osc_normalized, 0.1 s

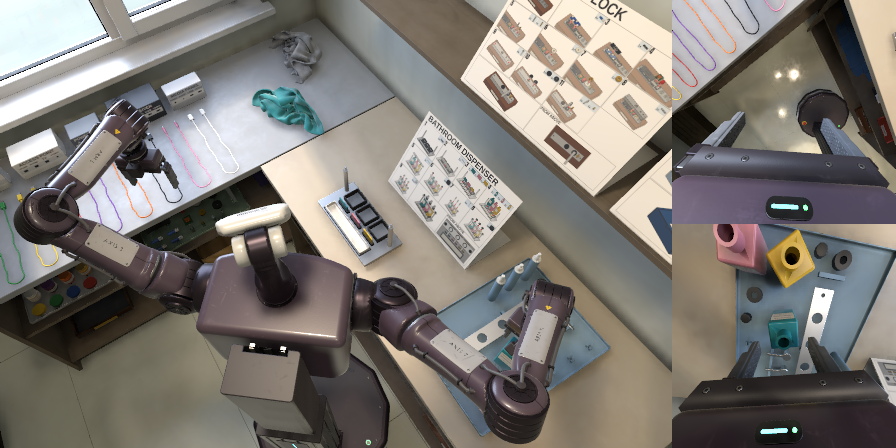R 122 -561 947, 0 0 -100, 62 79 0, 68. L 398 442 1153, 0 0 -100, 0 -100 0, 110. Base. Camera -301 -217 2190, 50 12 -86, 13 -99 -6

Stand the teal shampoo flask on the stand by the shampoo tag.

[0.004, 0.000, -0.021, 0.000, 0.000, 0.000, -0.23, 0.000, 0.000, 0.000, 0.000, 0.000, 0.000, -1.00, 0.000, 0.000, 0.000]
